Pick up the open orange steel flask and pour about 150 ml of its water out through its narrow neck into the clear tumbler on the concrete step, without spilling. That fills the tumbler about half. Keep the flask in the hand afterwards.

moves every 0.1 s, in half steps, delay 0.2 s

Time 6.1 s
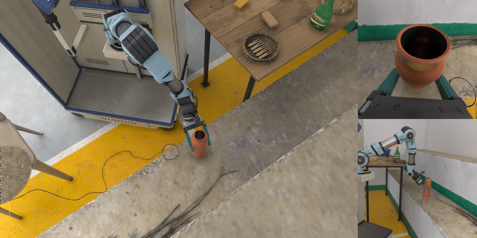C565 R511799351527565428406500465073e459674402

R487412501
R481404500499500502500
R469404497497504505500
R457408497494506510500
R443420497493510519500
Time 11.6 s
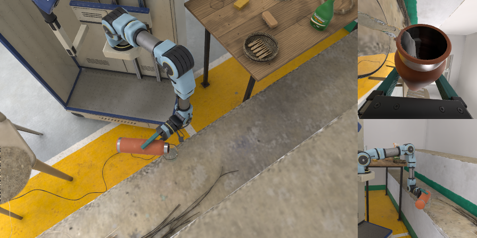C565 R444799349427504432494400501073e489708407

hold
hold
hold
hold
hold
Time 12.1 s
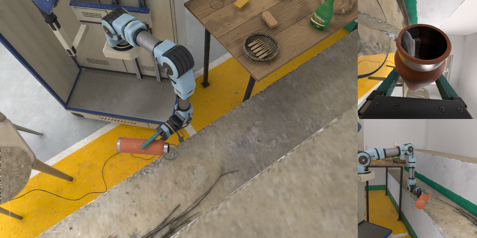C565 R444799349427504432494400501073e489708407

hold
hold
hold
hold
R499500502499500497500
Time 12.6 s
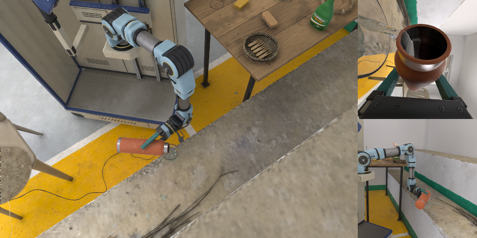C565 R444799349427504432494400501073e489708407

R499504502498500492500
R497510501497500482500
R497514501498500473500
R500516500497500467500e476468490
R499514502496500465500e471468486
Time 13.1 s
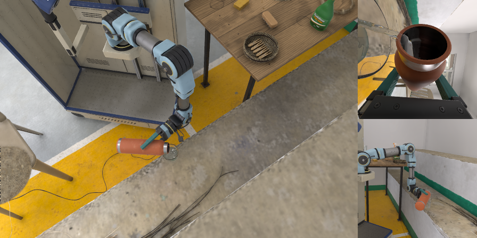C565 R444801349428511432483401502073e487705406

R497498501496502465500
R496482502495502466500
R491472504495502466500
R483466504495502466500
R481464504495504466500
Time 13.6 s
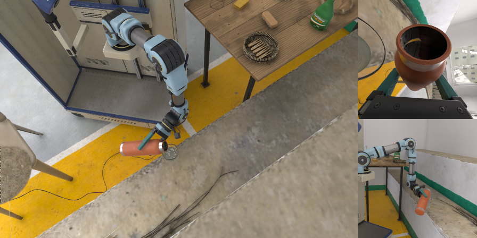C565 R443802349435532431451413506073e478691404

R478468505495506466500
R476470504495506466500
R475470503493504465500e434440504
R476474504493504465500e431446504
R476478504495504466500e437452506
